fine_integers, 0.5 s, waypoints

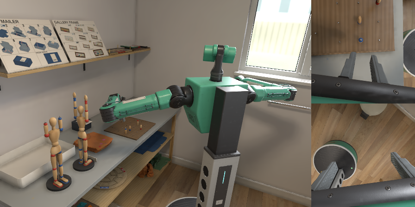R 420 -457 280, 0 0 -100, 0 -100 0, 110. L 538 484 156, 22 -32 -92, -82 -57 0, 29. Base. Camera -1159 783 927, 89 -30 -34, -30 -95 6
41969,-45678,27961,-31414,-2,35,11000,53822,48423,15560,25832,-13458,5107,2938,0,0,0

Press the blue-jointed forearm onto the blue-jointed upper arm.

41938,-45689,27961,-31408,2,34,11000,56026,47216,9048,25357,-13882,5382,2938,-21,-17,-12
